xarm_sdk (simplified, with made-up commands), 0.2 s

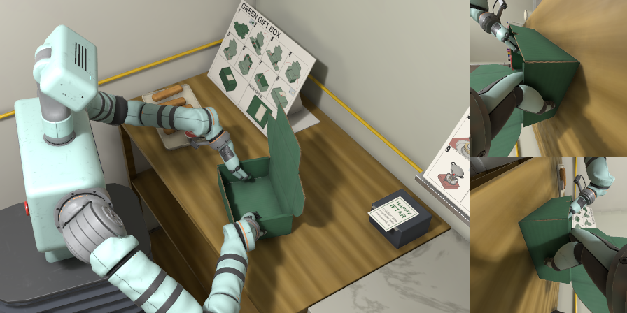R 470 -91 34, 59 4 -81, 7 99 10, 8, tips 6 39 102, 17 57 104, 3 60 103. L 502 148 27, 59 6 -81, 1 100 7, 5, tips 8 -36 103, 17 -53 104, 4 -55 104. Base. Camera 66 -1131 1372, 22 69 -69, 95 -32 -2
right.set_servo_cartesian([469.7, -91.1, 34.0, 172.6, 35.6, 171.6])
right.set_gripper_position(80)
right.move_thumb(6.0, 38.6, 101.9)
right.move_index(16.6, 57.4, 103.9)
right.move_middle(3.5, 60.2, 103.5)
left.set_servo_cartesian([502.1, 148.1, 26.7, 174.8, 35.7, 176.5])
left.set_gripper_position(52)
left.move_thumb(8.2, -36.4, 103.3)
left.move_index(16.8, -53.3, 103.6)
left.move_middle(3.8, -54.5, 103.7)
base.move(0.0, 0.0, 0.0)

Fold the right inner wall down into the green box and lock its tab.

right.set_servo_cartesian([471.4, -88.2, 23.4, 172.8, 35.6, 172.3])
right.set_gripper_position(2)
right.move_thumb(15.2, 57.5, 93.4)
right.move_index(17.6, 55.9, 103.6)
right.move_middle(3.5, 60.5, 103.5)
left.set_servo_cartesian([503.4, 147.7, 22.7, 174.8, 35.8, 176.3])
left.set_gripper_position(0)
left.move_thumb(15.1, -55.3, 95.4)
left.move_index(16.8, -49.3, 102.6)
left.move_middle(3.8, -52.8, 103.2)
base.move(0.0, -0.1, 0.0)
